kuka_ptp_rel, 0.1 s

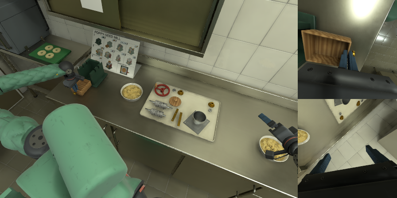R joints 101 100 -79 130 -88 48 -134, 604 -491 415, 80 34 -50, -6 87 49, 110. L joints 95 102 -104 124 -97 83 -59, 469 627 74, 0 1 -100, -99 -15 0, 4. Torso joints 669. Base. Camera 35 -197 999, 55 28 -79, 51 -86 5

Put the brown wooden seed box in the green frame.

L: PTP_REL {A1 -0.02, A2 -0.03, A3 -0.02, A4 -0.19, A5 -0.05, A6 -0.42, A7 -0.16}
L: GRIP(0.0)
